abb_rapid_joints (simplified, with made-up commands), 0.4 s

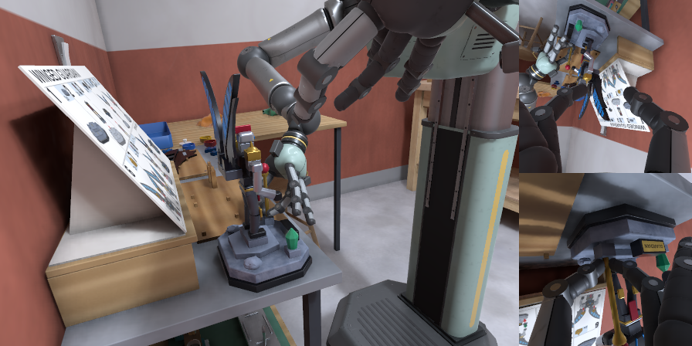R joints 69 26 -107 112 -12 -53 13, 517 88 55, 61 47 -63, -54 84 10, 1, tips 0 -9 144, 23 89 140, 0 10 146, -23 81 144. L joints 124 76 -115 95 -65 38 -37, 548 370 302, 26 -61 -75, 92 40 -1, 44, tips 0 32 145, 23 -103 129, 0 -30 147, -23 -102 129. Torso joints 747. Base. Camera 706 629 345, -29 -89 -34, -94 34 -8
T_ROB_R: MoveAbsJ [68.7,25.8,-106.7,111.9,-12.1,-52.7,12.8], v10, fine, tool0;
T_ROB_R: g_MoveTo 0.5;
T_ROB_R: Set_thumb [0.0,-8.6,143.8];
T_ROB_R: Set_index [23.0,88.6,140.3];
T_ROB_R: Set_middle [0.0,9.7,145.9];
T_ROB_R: Set_ring [-23.0,80.9,143.8];
T_ROB_L: MoveAbsJ [123.8,76.3,-115.0,95.0,-65.3,37.5,-36.7], v10, fine, tool0;
T_ROB_L: g_MoveTo 43.6;
T_ROB_L: Set_thumb [0.0,31.7,144.8];
T_ROB_L: Set_index [23.0,-102.9,128.7];
T_ROB_L: Set_middle [0.0,-29.6,146.5];
T_ROB_L: Set_ring [-23.0,-102.4,129.1];
Set_torso [746.8];
Set_base [0.0,0.0,0.0];

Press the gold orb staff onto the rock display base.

T_ROB_R: MoveAbsJ [68.5,26.1,-105.8,112.9,-14.6,-53.8,13.9], v10, fine, tool0;
T_ROB_R: g_MoveTo 0.0;
T_ROB_R: Set_thumb [0.0,18.4,126.9];
T_ROB_R: Set_index [23.0,88.9,140.3];
T_ROB_R: Set_middle [0.0,-32.4,115.3];
T_ROB_R: Set_ring [-23.0,78.7,144.7];
T_ROB_L: MoveAbsJ [124.2,76.8,-114.7,95.8,-65.7,37.3,-36.4], v10, fine, tool0;
T_ROB_L: g_MoveTo 43.7;
T_ROB_L: Set_thumb [0.0,31.8,144.8];
T_ROB_L: Set_index [23.0,-103.4,129.1];
T_ROB_L: Set_middle [0.0,-29.1,146.4];
T_ROB_L: Set_ring [-23.0,-101.9,129.8];
Set_base [0.0,0.1,0.0];
